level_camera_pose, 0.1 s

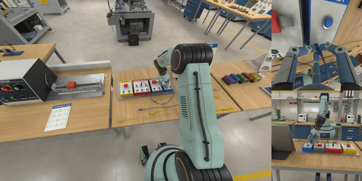R 274 645 519, 38 92 -12, 87 -40 -28, 14, tips 0 -11 142, 15 8 143, -15 7 143. Base. Camera 715, 0 81 58, 100 0 0
R568661380538592488587460472014t500500500i500500500m500500500 B500500500

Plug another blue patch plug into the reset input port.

R569661380525596492592474470020t500493503i501501502m499501502
